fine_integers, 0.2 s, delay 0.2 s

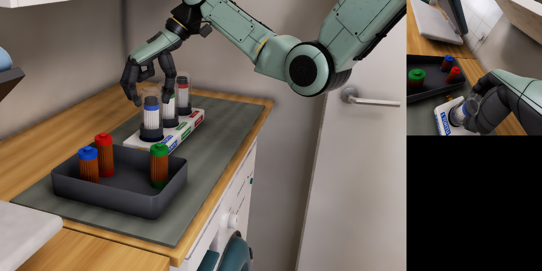R 669 61 152, 0 0 -100, 55 83 0, 47, tips 19 19 148, 31 86 150, 8 86 150, -13 51 67. Camera -35 692 474, 59 -70 -41, -75 -66 4
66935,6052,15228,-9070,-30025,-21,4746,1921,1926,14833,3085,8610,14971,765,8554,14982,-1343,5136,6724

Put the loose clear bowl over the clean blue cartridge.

66885,5989,15099,-17823,-25873,46,3304,2151,4347,14378,2914,7270,14675,811,7436,14576,-1338,5051,6783
